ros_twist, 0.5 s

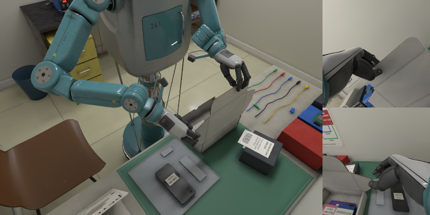R 514 -181 192, 13 70 -71, 98 -18 0, 22, tips 15 28 124, 21 65 125, 4 65 126. L 501 37 260, 57 2 -82, -82 -3 -57, 0, tips 17 -42 122, 26 -54 124, 5 -56 124. Base. Camera 783 -514 749, -55 41 -73, 61 80 0

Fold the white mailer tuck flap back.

right_twist: {linear: {x: 0.000, y: 0.000, z: 0.000}, angular: {x: 0.00, y: 0.00, z: 0.00}}
right_gripper: {position: 0.022}
right_thumb: {thumb_x: 0.000, thumb_y: 0.000, thumb_z: 0.000}
right_index: {index_x: 0.000, index_y: 0.000, index_z: 0.000}
right_middle: {middle_x: 0.000, middle_y: 0.000, middle_z: 0.000}
left_twist: {linear: {x: -0.036, y: 0.000, z: -0.025}, angular: {x: 0.01, y: -0.58, z: 0.01}}
left_gripper: {position: 0.000}
left_thumb: {thumb_x: 0.000, thumb_y: 0.000, thumb_z: 0.000}
left_index: {index_x: 0.000, index_y: 0.003, index_z: -0.002}
left_middle: {middle_x: 0.000, middle_y: 0.000, middle_z: 0.000}
cmd_vel: {linear: {x: 0.000, y: 0.000}, angular: {z: 0.000}}
